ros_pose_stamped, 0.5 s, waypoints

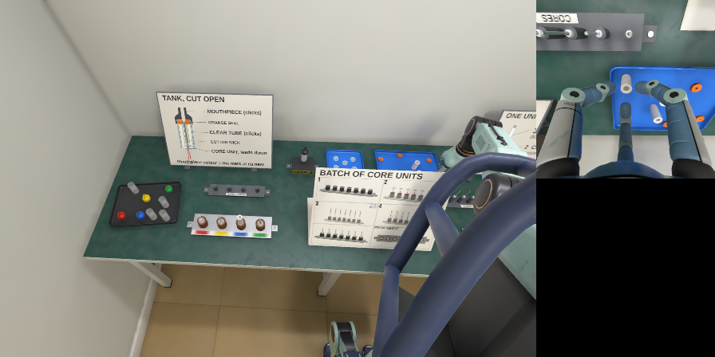R 600 -224 65, -1 0 -100, 50 87 0, 33, tips 0 -25 147, 21 12 147, -21 12 147. Base. Camera -34 390 996, 54 4 -84, 5 -100 -2
pose: {position: {x: 0.5997, y: -0.2239, z: 0.0652}, orientation: {x: -0.259, y: -0.966, z: 0.001, w: 0.004}}
gripper: {position: 0.0333}
thumb: {thumb_x: 0.0000, thumb_y: -0.0249, thumb_z: 0.1468}
index: {index_x: 0.0212, index_y: 0.0123, index_z: 0.1468}
middle: {middle_x: -0.0213, middle_y: 0.0123, middle_z: 0.1469}
base: {forward: 0.0000, left: 0.0000, turn_left: 0.000}

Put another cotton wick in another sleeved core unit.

pose: {position: {x: 0.5990, y: -0.2227, z: 0.0402}, orientation: {x: -0.259, y: -0.966, z: 0.001, w: 0.004}}
gripper: {position: 0.0334}
index: {index_x: 0.0211, index_y: 0.0123, index_z: 0.1469}
middle: {middle_x: -0.0211, middle_y: 0.0123, middle_z: 0.1470}
